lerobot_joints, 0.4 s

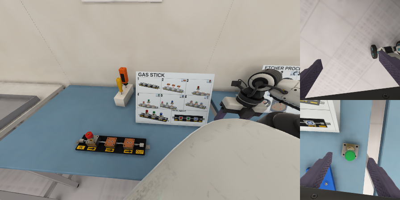R joints 96 144 -93 134 -93 93 -139, 106 -511 949, 1 0 -100, -78 -63 -1, 80. L joints 11 129 -2 91 129 -99 0, 329 501 1210, 0 0 -100, 0 -100 0, 128. Torso joints 393. Base. Head -41 41. Camera 133 -55 1370, 56 -50 -66, -66 -75 0
{"right_j1.pos": 95.6, "right_j2.pos": 143.9, "right_j3.pos": -93.4, "right_j4.pos": 133.7, "right_j5.pos": -93.0, "right_j6.pos": 92.8, "right_j7.pos": -139.0, "right_grip.pos": 62, "left_j1.pos": 10.6, "left_j2.pos": 128.8, "left_j3.pos": -1.9, "left_j4.pos": 91.0, "left_j5.pos": 128.7, "left_j6.pos": -98.5, "left_j7.pos": -0.4, "left_grip.pos": 100, "t1.pos": 393.4, "forward.pos": 0.0, "left.pos": 0.0, "turn_left.pos": 0.0, "pan.pos": -41.3, "tilt.pos": 41.3}

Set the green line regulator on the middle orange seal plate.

{"right_j1.pos": 95.3, "right_j2.pos": 143.3, "right_j3.pos": -96.0, "right_j4.pos": 133.6, "right_j5.pos": -95.2, "right_j6.pos": 91.0, "right_j7.pos": -138.3, "right_grip.pos": 53, "left_j1.pos": 10.6, "left_j2.pos": 128.8, "left_j3.pos": -1.8, "left_j4.pos": 91.0, "left_j5.pos": 128.7, "left_j6.pos": -98.5, "left_j7.pos": -0.4, "left_grip.pos": 100, "t1.pos": 393.3, "forward.pos": -0.3, "left.pos": 0.0, "turn_left.pos": 0.0, "pan.pos": -41.2, "tilt.pos": 41.3}
